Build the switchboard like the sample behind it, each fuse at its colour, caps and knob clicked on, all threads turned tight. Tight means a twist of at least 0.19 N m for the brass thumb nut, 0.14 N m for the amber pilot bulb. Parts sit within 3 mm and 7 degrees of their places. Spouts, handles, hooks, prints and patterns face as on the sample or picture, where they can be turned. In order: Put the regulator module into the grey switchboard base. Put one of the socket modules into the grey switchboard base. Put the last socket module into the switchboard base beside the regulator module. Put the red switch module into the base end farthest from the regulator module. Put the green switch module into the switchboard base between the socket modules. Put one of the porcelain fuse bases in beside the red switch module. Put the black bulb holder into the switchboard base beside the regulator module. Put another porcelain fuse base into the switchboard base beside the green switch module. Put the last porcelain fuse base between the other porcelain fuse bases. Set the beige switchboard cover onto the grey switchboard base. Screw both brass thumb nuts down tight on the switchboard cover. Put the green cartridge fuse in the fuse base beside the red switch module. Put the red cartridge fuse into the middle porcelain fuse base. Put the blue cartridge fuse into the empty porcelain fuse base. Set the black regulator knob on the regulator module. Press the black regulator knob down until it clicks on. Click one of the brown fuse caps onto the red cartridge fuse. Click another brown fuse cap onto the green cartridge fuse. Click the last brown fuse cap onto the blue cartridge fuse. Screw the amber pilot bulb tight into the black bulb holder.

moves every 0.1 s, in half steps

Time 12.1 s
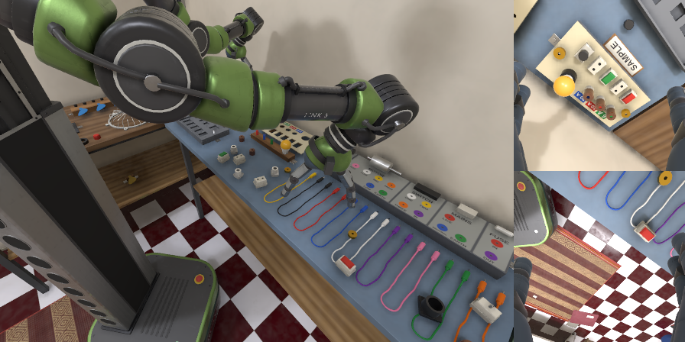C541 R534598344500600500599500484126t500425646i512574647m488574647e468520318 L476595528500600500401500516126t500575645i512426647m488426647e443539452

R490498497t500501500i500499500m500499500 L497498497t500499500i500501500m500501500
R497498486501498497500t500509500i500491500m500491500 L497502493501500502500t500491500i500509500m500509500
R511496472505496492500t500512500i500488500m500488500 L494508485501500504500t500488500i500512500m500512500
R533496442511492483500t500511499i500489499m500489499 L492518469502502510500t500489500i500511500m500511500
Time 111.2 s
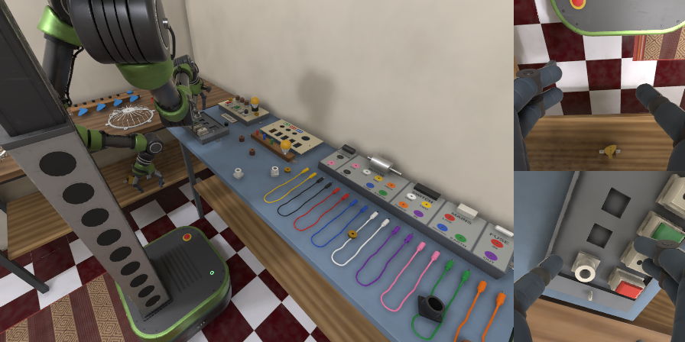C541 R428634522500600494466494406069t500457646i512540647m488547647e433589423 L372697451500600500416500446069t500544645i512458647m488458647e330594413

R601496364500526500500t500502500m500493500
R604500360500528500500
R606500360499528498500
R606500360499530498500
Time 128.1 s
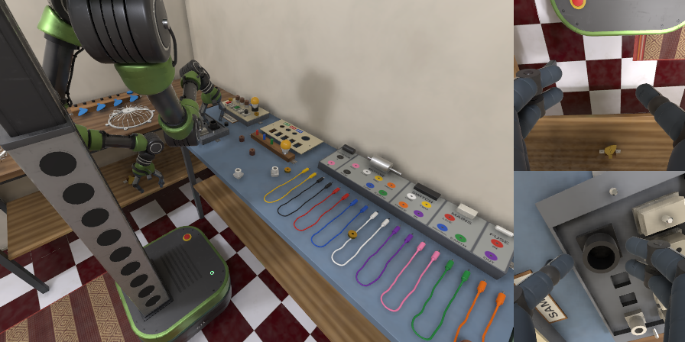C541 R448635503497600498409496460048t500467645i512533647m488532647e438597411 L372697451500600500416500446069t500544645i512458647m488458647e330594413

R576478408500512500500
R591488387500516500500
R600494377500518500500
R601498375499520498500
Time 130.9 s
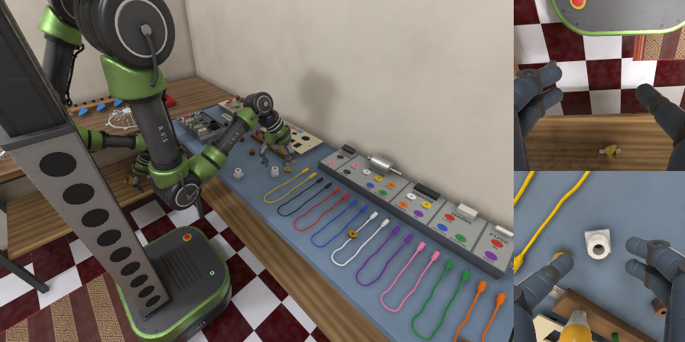C541 R516636423497600500400497505048t500467645i512533647m488532647e443611363 L373696451500600500416500446069t500544645i512458647m488458647e330594413

hold
R500518500498498501500t500504500i500495499m500495500
R501532502499496503500t500505500i500494499
R501546504t500505500m500495500
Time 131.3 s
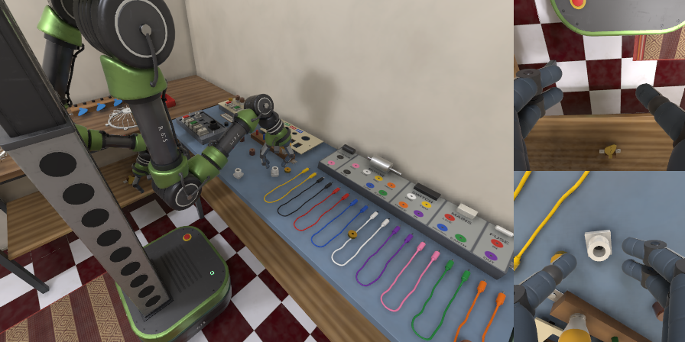C541 R516639423497600500400497504041t500470646i512528646m488528647e443611363 L373696451500600500416500446069t500544645i512458647m488458647e330594413

R501548502t500505500i500495500m500495500
R500536500t500505500i500496500m500495500
Rt500505500i500496500m500495500
Rt500505500i500496500m500495500
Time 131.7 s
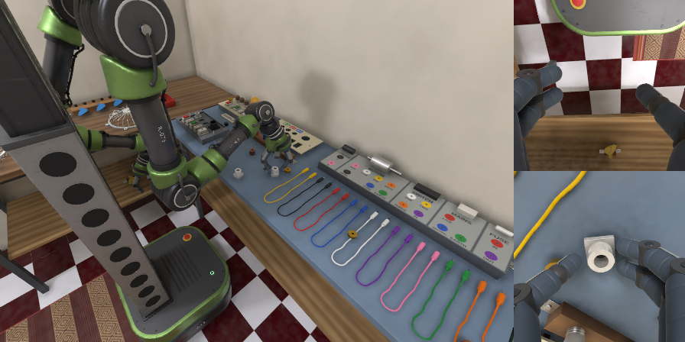C541 R516644423496600500400496503030t500476645i512524646m488523647e442611362 L373696451500600500416500446069t500544645i512458647m488458647e330594413

R497504499t500505500i500496500m500495500
Rt500505500i500496500m500495500
Rt500505500i500496500m500495500
Rt500505500i500496500m500495500
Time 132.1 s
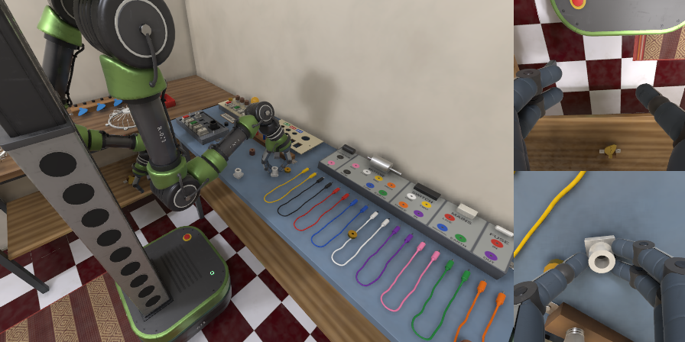C541 R516644423496600500400496503019t500482646i512519646m488517647e442611362 L373696451500600500416500446069t500544645i512458647m488458647e330594413

Rt500505500i500496500m500495500
Rt500500499i500496500m500499500
Rt500504498i500498499m500497498
Rt500509496i500494498m500493497
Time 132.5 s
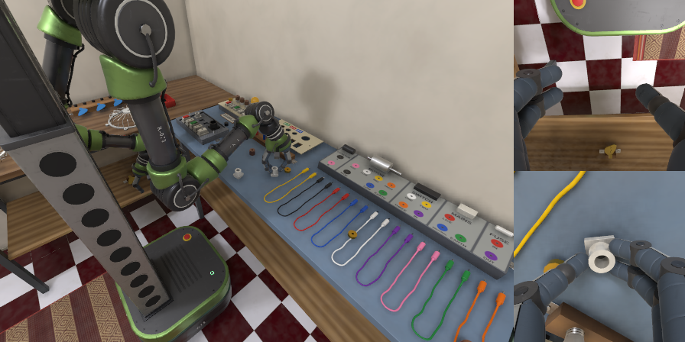C541 R516644423496600500400496503016t500483645i512517647m488515647e442611362 L373696451500600500416500446069t500544645i512458647m488458647e330594413

Rt500514495i500491497m500489496
R497498499t500514494i500490496
R496486501t500513495
R488472509500498500500i500489496
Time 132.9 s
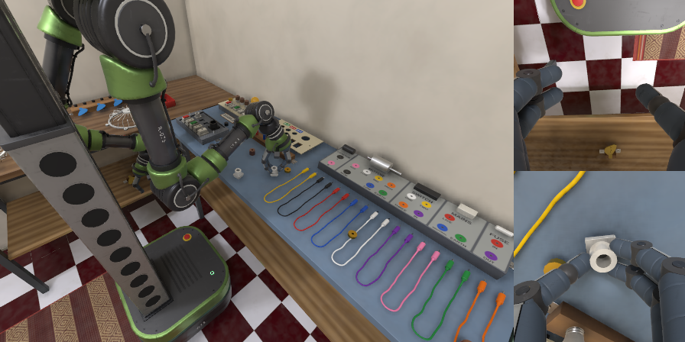C541 R516643423496600500400496503013t500486644i512518646m488513646e442611362 L373696451500600500416500446069t500544645i512458647m488458647e330594413

R469462531500494500500
R447460557500488500500t500511496
R422464586500484500500
R402468607500478500500
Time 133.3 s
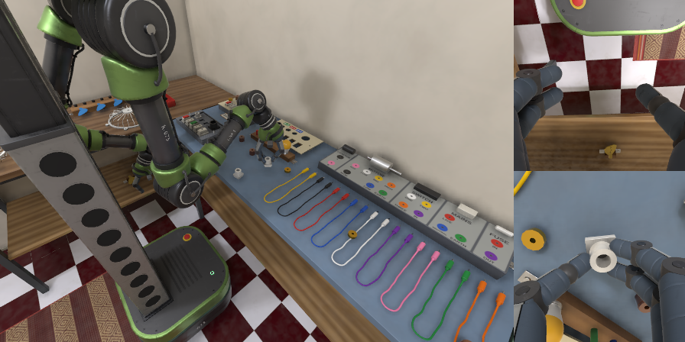C541 R508637433497600499400497497013t500486644i512518646m488513646e444611365 L373696451500600500416500446069t500544645i512458647m488458647e330594413

R392474619500476500500
R385478624500472500500
R386480626503472501500
R384482627503470501500
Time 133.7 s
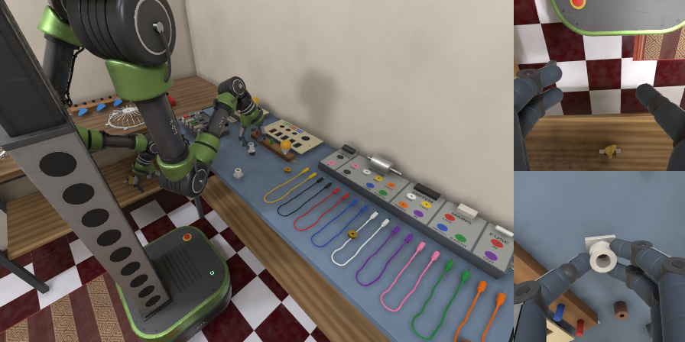C541 R491634452497600499402497483013t500486644i512518646m488513646e446611372 L373697451500600500416500446069t500544645i512458647m488458647e330594413

R385482624501468502500
R383482625501468502500
R385480624501468502500
R384480627501468502500
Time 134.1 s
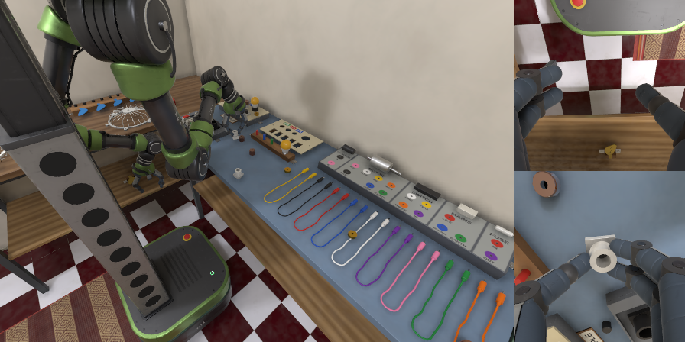C541 R474631472497600498406497466013t500486644i512518646m488513646e446608385 L373697451500600500416500446069t500544645i512458647m488458647e330594413

R386480626503468501500
R386480626503468501500
R385480624503468501500
R385480624501470502500i500488495m500492497
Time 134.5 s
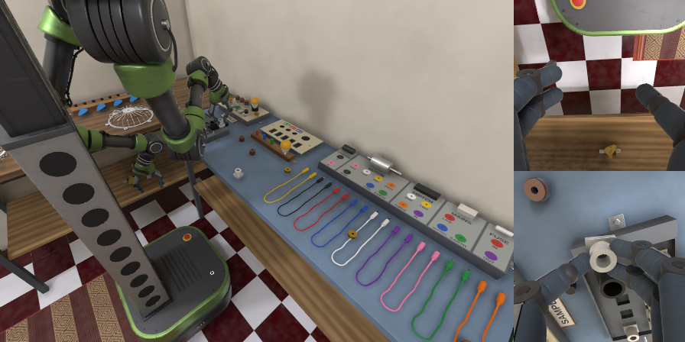C541 R456628492497600498413497450013t500486644i512518646m488513646e442603401 L373697451500600500416500446069t500544645i512458647m488458647e330594413

R385486624501472502500
R388494621503474501500
R403516604503478501500
R422534582503484501500
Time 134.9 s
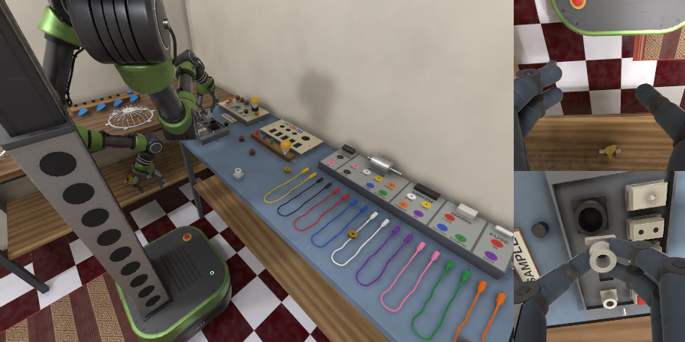C541 R439627511497600497421496439013t500485644i512517646m488513646e436594416 L372697451500600500416500446069t500544645i512458647m488458647e330594413

R451546549503490501500
R475546523
R491538505
R499526498
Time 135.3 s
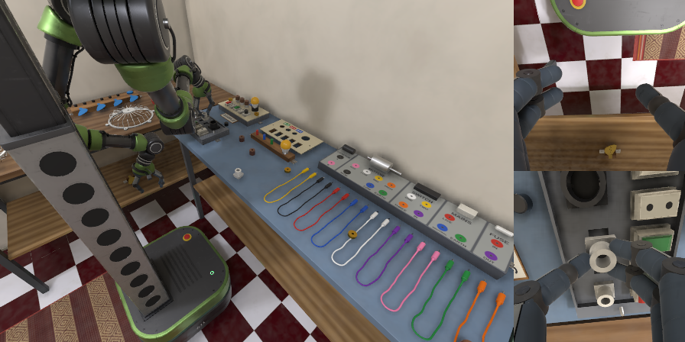C541 R435634516497600498423496437013t500485644i512517646m488513646e433591420 L372697451500600500416500446069t500544645i512458647m488458647e330594413

R501516497
hold
hold
hold
hold
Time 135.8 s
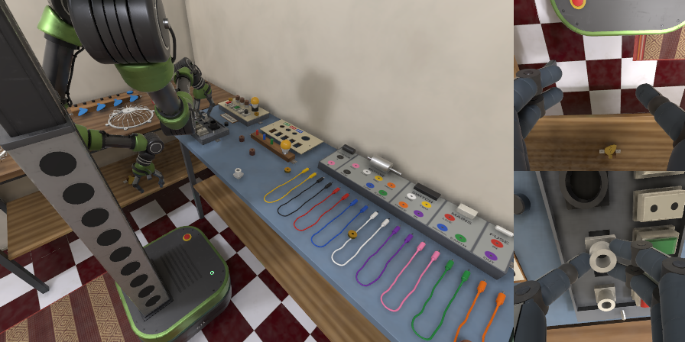C541 R435635516497600498423496437013t500485644i512517646m488513646e433591420 L372697451500600500416500446069t500544645i512458647m488458647e330594413

R499500496
hold
hold
R500500494
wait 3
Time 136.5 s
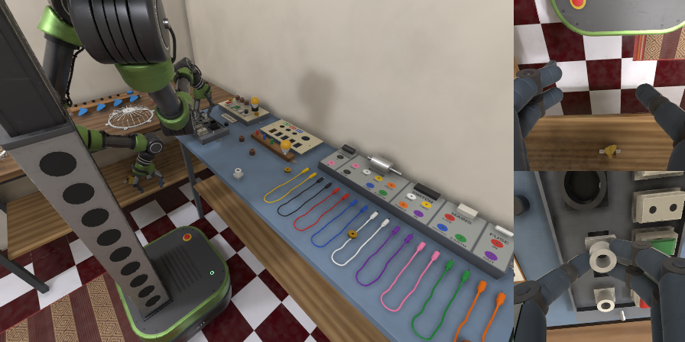C541 R435635516497600498423496437013t500485644i512517646m488513646e433592419 L372697451500600500416500446069t500544645i512458647m488458647e330594413

hold
R499508498498498501500
R500516500499496503500
R502522499
R502526499
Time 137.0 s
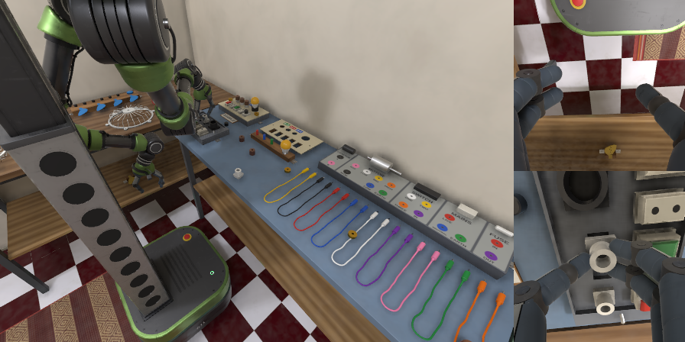C541 R435637516496600497424495436013t500485644i512517646m488513646e434591419 L372697451500600500416500446069t500544645i512458647m488458647e330594413

R501526497501500502500
R501524497
hold
hold
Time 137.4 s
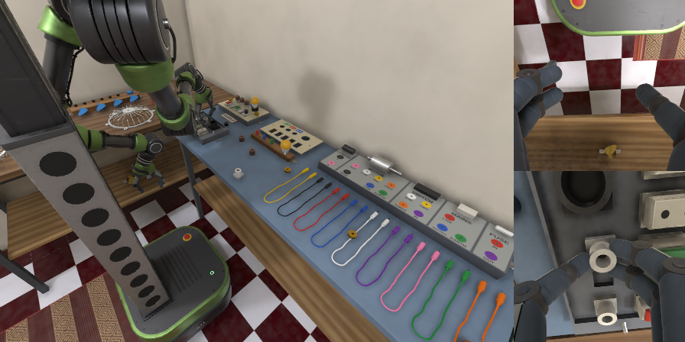C541 R435641516495600497424495435013t500485644i512517646m488513646e434592419 L372697451500600500416500446069t500544645i512458647m488458647e330594413

R499504496
R499502496
hold
hold
Rt500508497i500490497m500494498
